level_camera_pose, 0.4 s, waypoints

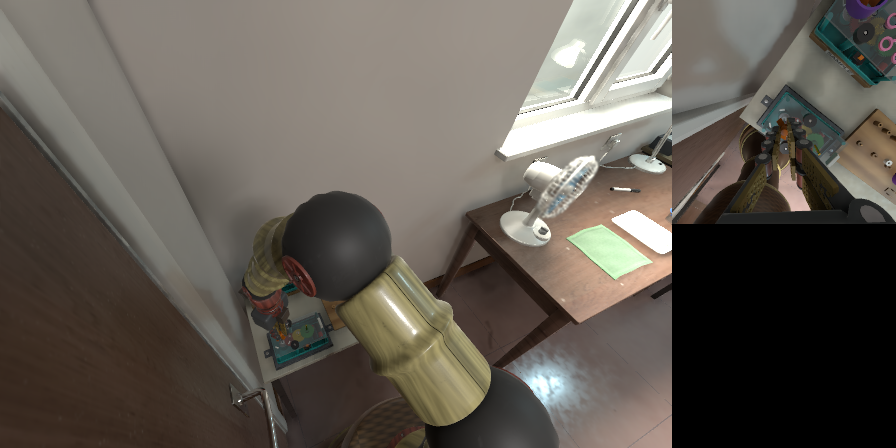R -165 854 346, 0 100 -1, 44 0 90, 10. Camera 977, 0 74 67, 100 0 0
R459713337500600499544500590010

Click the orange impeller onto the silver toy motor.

R459716336500600499544500590000
